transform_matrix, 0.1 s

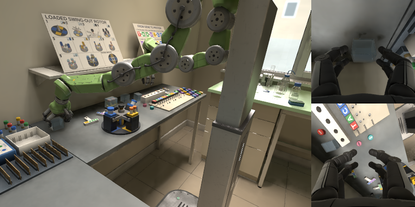R 523 -206 186, -1 1 -100, -86 50 2, 28, tips 19 -22 146, 18 22 147, -18 22 147, -18 -21 147. L 673 367 50, 50 -3 -87, 7 100 1, 71, tips 18 44 146, 18 -44 146, -18 -44 146, -18 44 146. Base. Camera -255 838 527, 52 -78 -35, -82 -58 7
right matrix: -0.502 -0.865 -0.015 0.523 -0.865 0.502 0.013 -0.206 -0.003 0.019 -1.000 0.186; gripper: 0.028; thumb: 0.019 -0.022 0.146; index: 0.018 0.022 0.147; middle: -0.018 0.022 0.147; ring: -0.018 -0.021 0.147
left matrix: -0.866 0.068 0.496 0.673 0.062 0.998 -0.029 0.367 -0.497 0.005 -0.868 0.050; gripper: 0.071; thumb: 0.018 0.044 0.146; index: 0.018 -0.044 0.146; middle: -0.018 -0.044 0.146; ring: -0.018 0.044 0.146
base: 0.000 0.000 0.000

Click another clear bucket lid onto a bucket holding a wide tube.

right matrix: -0.502 -0.865 -0.016 0.522 -0.865 0.502 0.012 -0.206 -0.003 0.020 -1.000 0.186; gripper: 0.027; index: 0.018 0.021 0.147; middle: -0.018 0.021 0.147; ring: -0.018 -0.022 0.147
left matrix: -0.864 0.067 0.498 0.679 0.062 0.998 -0.027 0.367 -0.499 0.008 -0.867 0.037; gripper: 0.072; ring: -0.018 0.045 0.146
